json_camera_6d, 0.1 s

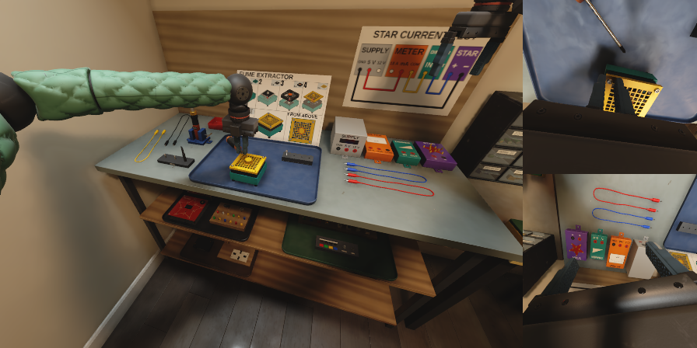R 514 -274 527, 0 78 62, -99 7 -8, 110. L -70 -86 721, 0 78 62, 94 21 -26, 15. Camera 1261, 0 -78 -62
{"right": {"position": [0.514, -0.274, 0.527], "rotation": [0.108, 0.616, -0.780, -0.994, 0.068, -0.084], "gripper": 0.110}, "left": {"position": [-0.070, -0.086, 0.721], "rotation": [0.333, -0.587, 0.738, 0.943, 0.208, -0.260], "gripper": 0.015}}

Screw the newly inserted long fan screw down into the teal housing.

{"right": {"position": [0.514, -0.273, 0.527], "rotation": [0.108, 0.615, -0.781, -0.994, 0.067, -0.084], "gripper": 0.110}, "left": {"position": [-0.070, -0.086, 0.721], "rotation": [-0.158, -0.613, 0.774, 0.988, -0.096, 0.125], "gripper": 0.015}}
